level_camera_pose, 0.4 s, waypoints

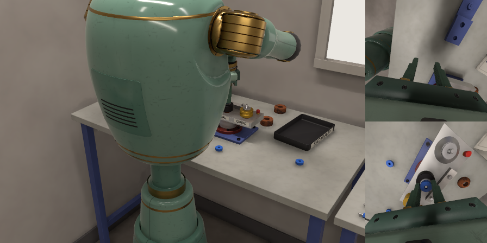R 155 649 1444, 0 100 0, -14 0 99, 26. L -57 687 1447, 0 100 0, 51 0 86, 40. Base. Camera 798, -1 46 89, 100 3 0
R539662611500600500486500599026 L486672612500600500551500586040 B500500500

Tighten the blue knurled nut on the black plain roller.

R539662611500600500448500585041
